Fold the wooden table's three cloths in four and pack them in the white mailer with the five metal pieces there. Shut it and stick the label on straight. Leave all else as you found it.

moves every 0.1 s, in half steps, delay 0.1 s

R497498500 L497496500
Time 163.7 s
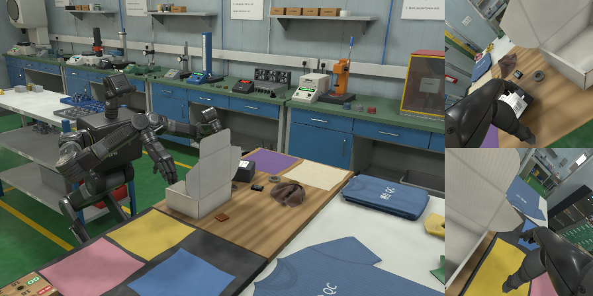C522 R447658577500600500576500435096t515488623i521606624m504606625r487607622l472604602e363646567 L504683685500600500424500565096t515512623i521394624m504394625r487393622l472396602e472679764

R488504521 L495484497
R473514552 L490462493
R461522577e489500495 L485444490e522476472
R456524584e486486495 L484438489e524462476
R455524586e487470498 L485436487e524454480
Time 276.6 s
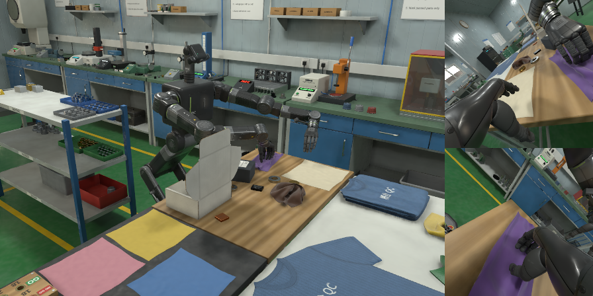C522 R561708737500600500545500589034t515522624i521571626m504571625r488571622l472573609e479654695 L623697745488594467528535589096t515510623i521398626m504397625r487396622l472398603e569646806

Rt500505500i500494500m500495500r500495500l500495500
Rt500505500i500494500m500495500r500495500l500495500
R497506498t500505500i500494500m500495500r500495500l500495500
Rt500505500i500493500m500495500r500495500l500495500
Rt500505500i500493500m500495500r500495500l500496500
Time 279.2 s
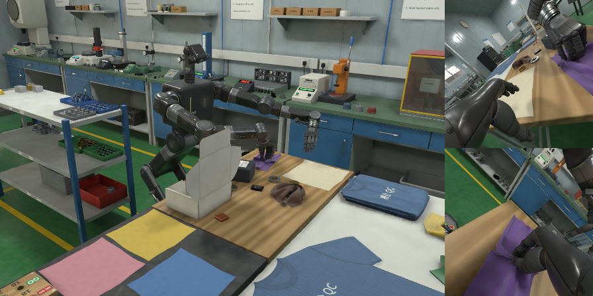C522 R561706737499600500545501589000t515535625i521549625m504551626r488547622l472548609e479653695 L623697745488594467528535589096t515510623i521398626m504397625r487396622l472398603e569646806

R496470499
R497470500
R497472500
R498476499
R497480498
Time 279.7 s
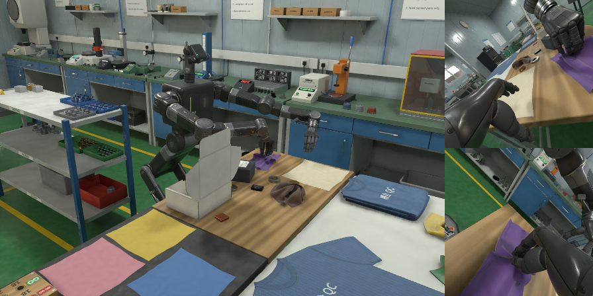C522 R561700737499600500545501589000t515535625i521549625m504551626r488547622l472548609e479650694 L623697745488594467528535589096t515510623i521398626m504397625r487396622l472398603e569646806

hold
R497492500
R497496500
hold
hold
R496488499
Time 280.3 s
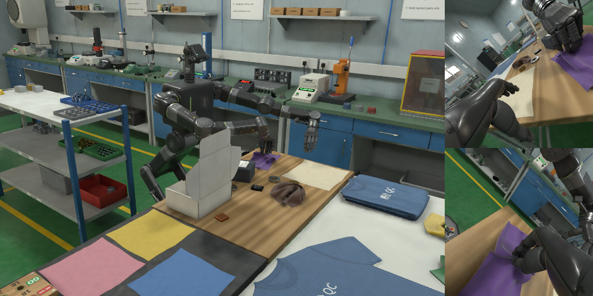C522 R561698737499600500545501589000t515535625i521549625m504551626r488547622l472548609e479649693 L623697745488594467528535589096t515510623i521398626m504397625r487396622l472398603e569646806

R496476499501502498500
R496462499501504498500
R493456500501504498500
R493454500500504500500e495474489
R490454500500506500500e496472488
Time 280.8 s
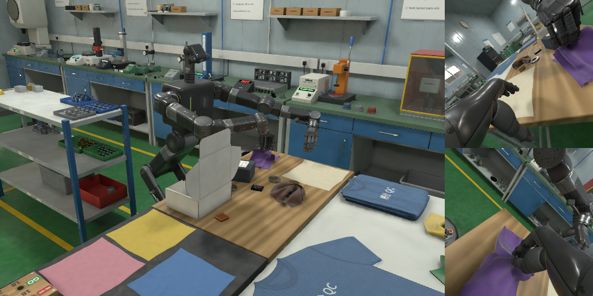C522 R560691737500600500547500588000t515535625i521549625m504551626r488547622l472548609e478647692 L623697745488594467528535589096t515510623i521398626m504397625r487396622l472398603e569646806

R491456499500506500500 Le501494496
R488458499501508498500
R487460498501510498500
R485462497500514500500
R483462496500516500500
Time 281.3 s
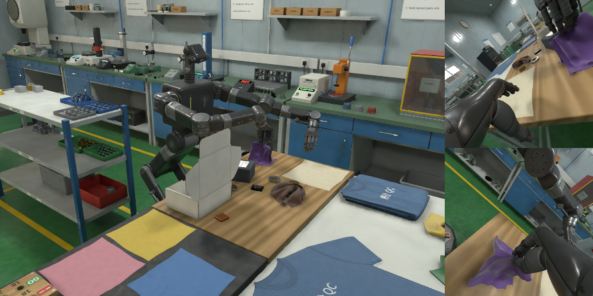C522 R559682736500600500553499585000t515535625i521549625m504551626r488547622l472548609e476641688 L623697745488594467528535589096t515510623i521398626m504397625r487396622l472398603e569645806

R482464497500516500500
R479466495500516500500
R476466493500518500500
R474468492500518500500
R474470492500516500500
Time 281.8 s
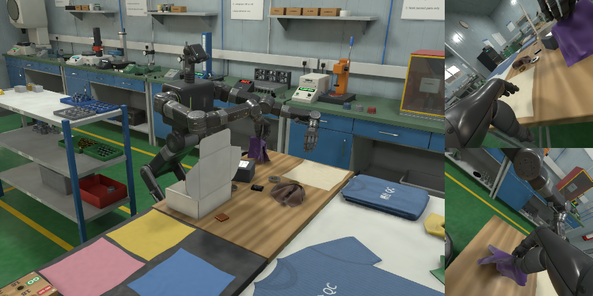C522 R554674735500600500564500577000t514535625i521549625m504551626r488547622l472548609e472637683 L623697745488594467528535589096t515510623i521398626m504397625r487396622l472398603e569645806

R476476493500514500500e480480483
R482482495500510500500e485484487
R488490496
hold
hold
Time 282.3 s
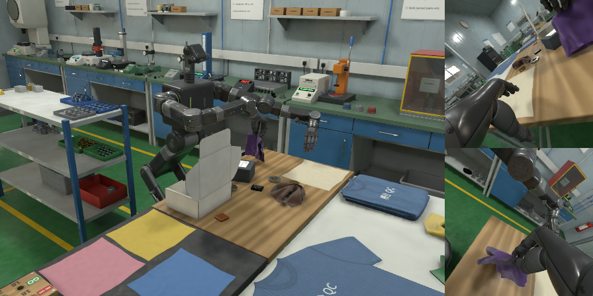C522 R550670734500600500570500571000t514535625i521549625m504551626r488547622l472548609e467633679 L623697745488594467528535589096t515510623i521398626m504397625r487396622l472398603e569645806

hold
hold
hold
hold
hold
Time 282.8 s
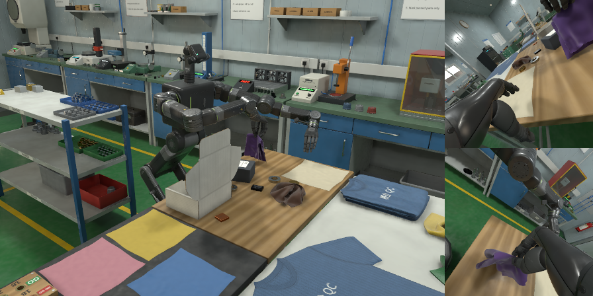C522 R550670734500600500570500571000t514535625i521549625m504551626r488547622l472548609e467633679 L623697745488594467528535589096t515510623i521398626m504397625r487396622l472398603e569645806

hold
hold
R479490492500508500500
R458480483500518500500
R435468471500526500500
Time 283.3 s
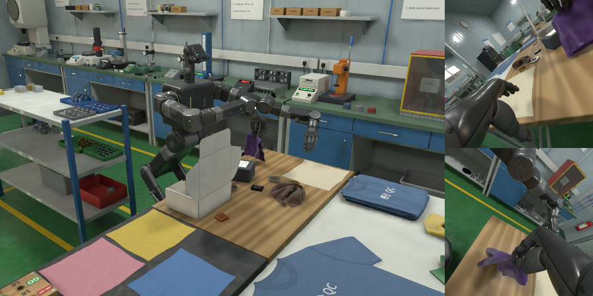C522 R549669733500600500572500569000t514535625i521549625m504551626r488547622l472548609e466633679 L624697745488594467528535589096t515510623i521398626m504397625r487396622l472398603e569645806

R421464467500530500500
R414464462500534500500
R417468459500534500500e414472462
R419470456500534500500e412472468
R420474454500534500500
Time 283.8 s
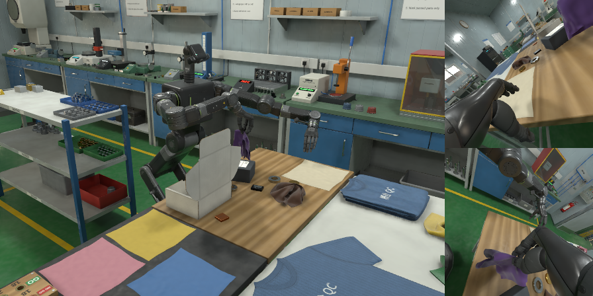C522 R530662725501600500588499548000t514535625i521549625m504552626r488547622l472548609e448628669 L623697745488594467528535589096t515510623i521398626m504397625r487396622l472398603e569645806

R421482452500534503500
R422488448500534503500
R424492445500534503500
R427496444500534500500
R426498441500534500500
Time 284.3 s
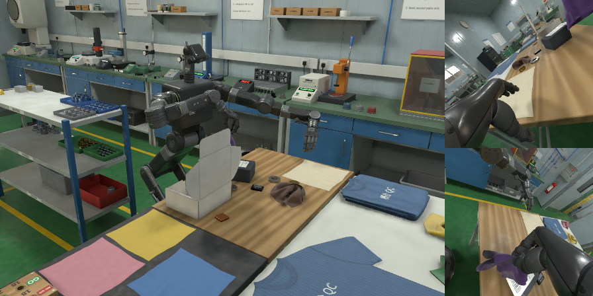C522 R512658713500600500598500521000t513535625i521548625m504552626r488547622l472548609e426625664 L623697745488594467528535589096t515510623i521398626m504397625r487396622l472398603e569645806

R426498441499532502500
R428498440499532502500e403496510
R429498438499532502500
R430498436500532500500
R430498436500532500500
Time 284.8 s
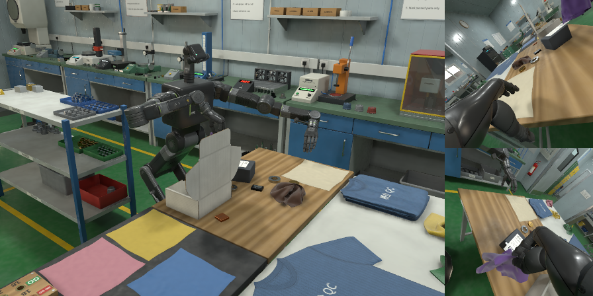C522 R495658698500600500600500494000t513535625i521548625m504552626r488547622l472548609e402625666 L623697745488594467528535589096t515510623i521398626m504397625r487396622l472398603e569645806

R431498435500532500500
R433498431499532502500
R436498431499528502500
R437500429499524502500
R437502427500522500500t506533486
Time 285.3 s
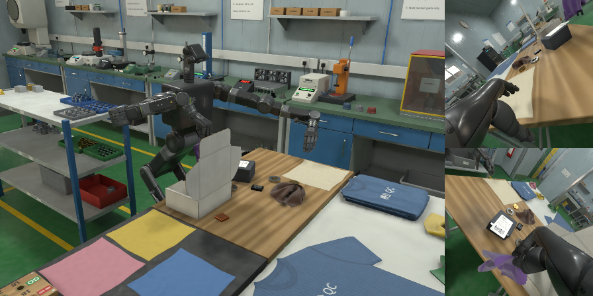C522 R479659682500600500595500469000t512535625i521548625m504552626r488547622l472548609e381627673 L623697745488594467528535589096t515510623i521398626m504397625r487396622l472398603e569645806

R439504423500520500500
R437508422499518502500m501490495
R440510422499516502500
R442514423500518500500 L499498502
R443516424500518500500
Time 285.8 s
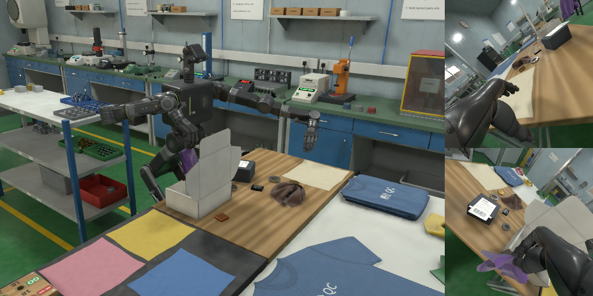C522 R464661663500600500589500455000t512536625i521548625m505553626r488547622l472548609e367628683 L623697745488594467528535590096t515510623i521398626m504397625r487396622l472398603e569645806

R447520429499518502500
R452522432499516502500e480506518
R463530435498516499500
R473534437498514499500
R487540449
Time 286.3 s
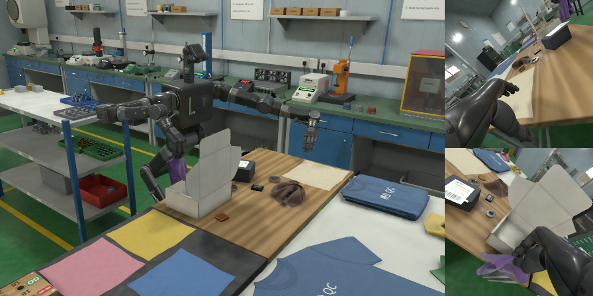C522 R452667646500600500582500443000t512536625i521548625m505553626r488547622l472548609e361629689 L623697745488594467528535590096t515510623i521398626m504397625r487396622l472398603e569645806

R496536463499504502500
R499522480
hold
hold
hold
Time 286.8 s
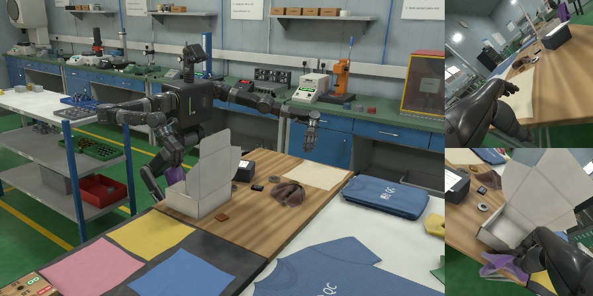C522 R451673639499600500580500440000t512536625i521548625m505553626r488547622l472548609e362628688 L623697744488594467528535590096t515510623i521398626m504397625r487396622l472398603e569645806

R500498503
hold
hold
hold
hold
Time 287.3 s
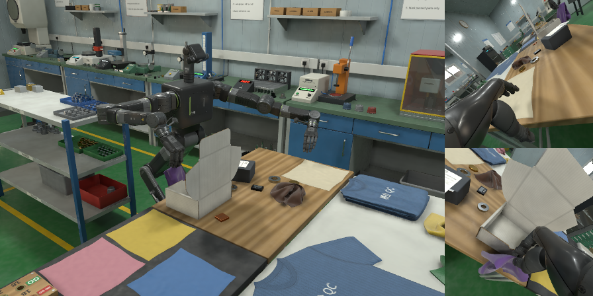C522 R451673639500600500580500440000t512536625i521548625m505553626r488547622l472548609e362628688 L623697745488594467528535590096t515510623i521398626m504397625r487396622l472398603e569645806

hold
hold
hold
hold
hold
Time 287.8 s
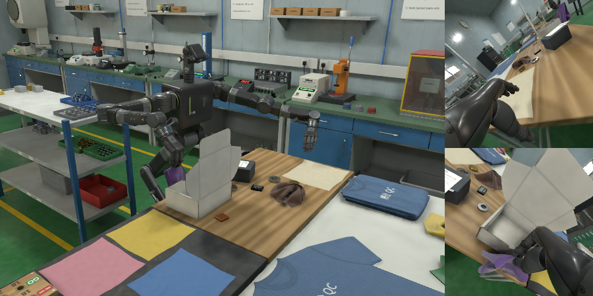C522 R451673639500600500580500440000t512536625i521548625m505553626r488547622l472548609e362628688 L623697745488594467528535590096t515510623i521398626m504397625r487396622l472398603e569645806

hold
hold
hold
R508496496
R519496491
R529496483
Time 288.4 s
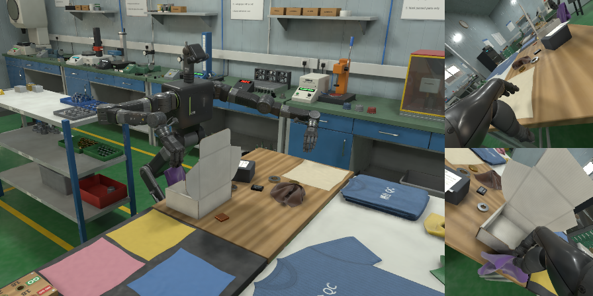C522 R452673639500600500580500440000t512536625i521548625m505553626r488547622l472548609e362628687 L623697745488594467528535590096t515510623i521398626m504397625r487396622l472398603e569645806

R535496478
R539496476500502497500
R539496476
R538496478
R536496476
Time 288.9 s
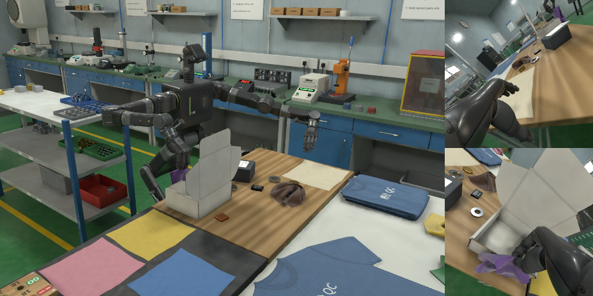C522 R461673633501600500580500440000t512536625i521548625m505553626r488547622l472548609e369629681 L623697744488594467528535590096t515510623i521398626m504397625r487396622l472398603e569645806

R536498476498500499500
R536500476497500498500
R536504476
R536508476497500498500
R536510476496500495500
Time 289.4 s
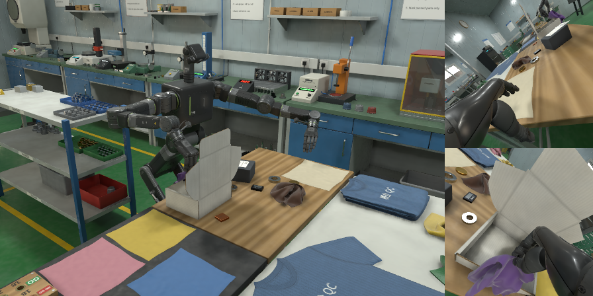C522 R469674626501600499580498440000t512536625i521548625m505553626r488547622l472548609e378629675 L623697744488594467528535590096t515510623i521398626m504397625r487396622l472398603e569645806

R536512476496500495500
R533514477496500495500
R532516478496500495500
R532518478496500495500
R532520478495500494500
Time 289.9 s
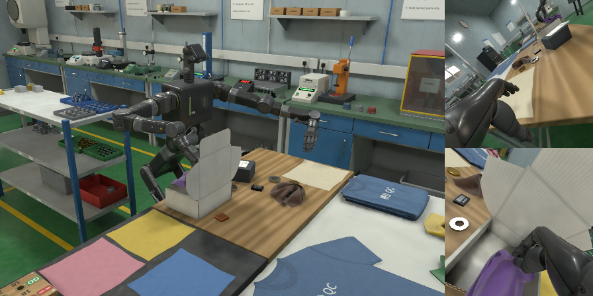C522 R478678620505600497580494440000t512536625i521548625m505553626r488547622l472548609e385631672 L623697744488594467528535590096t515510623i521398626m504397625r487396622l472398603e569645806

R531524480495500494500
R530528482495500494500
R527528482495500494500e524504490
R523532484495500494500
R518532488495500494500
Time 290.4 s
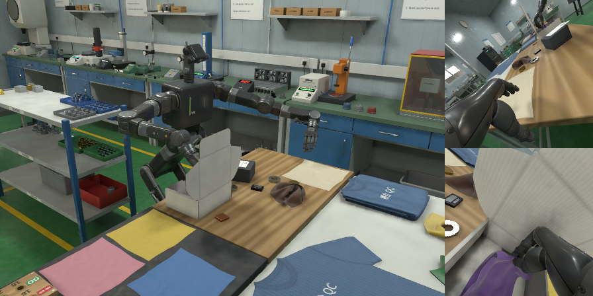C522 R485685615510599493580488441000t512536625i521548625m505553626r488547622l472548609e392633669 L623697744488594467528535590096t515510623i521398626m504397625r487396622l472398603e569645806

R516536491496500495500
R512538494496500495500
R509540494
R507536497497500498500
R504526501497500498500
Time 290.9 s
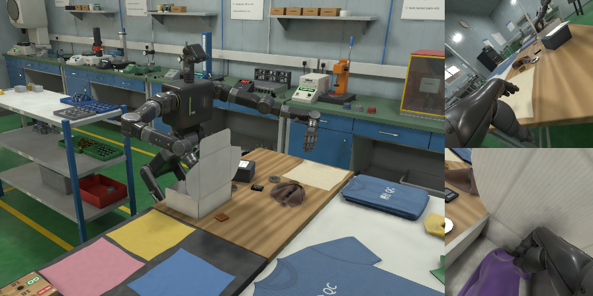C522 R489694612513599491579484441000t512536625i521548625m505553626r488547622l472548609e395636668 L623697744488594467528535590096t515510623i521398626m504397625r487396622l472398603e569646806

R500512500
R499504502
hold
hold
hold
hold
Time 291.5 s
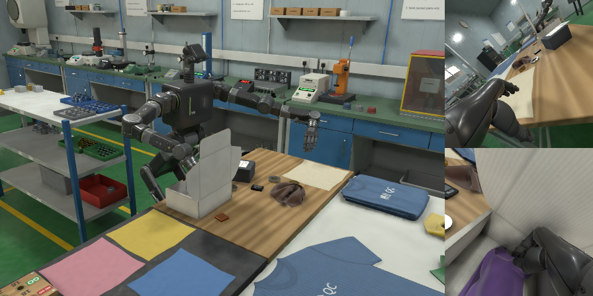C522 R489697612514598489579482441000t512536625i521548625m505553626r488547622l472548609e396637668 L623697745488594467528535590096t515510623i521398626m504397625r487396622l472398603e569646806

R500496503
hold
R502496504
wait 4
R497500505
R494506505
R491512506
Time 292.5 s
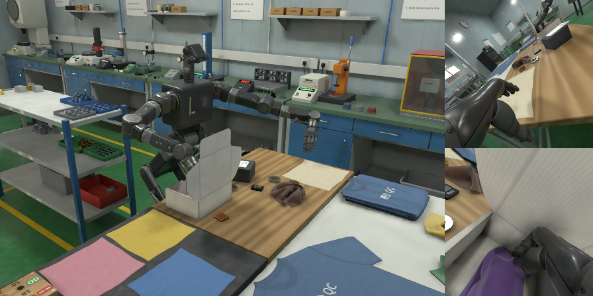C522 R489697612514598489579482441000t512536625i521548625m505553626r488547622l472548609e396637668 L623697744488594467528535590096t515510623i521398626m504397625r487396622l472398603e569646806

R491516506
R494518505
R495518504
R498520503
R499518502
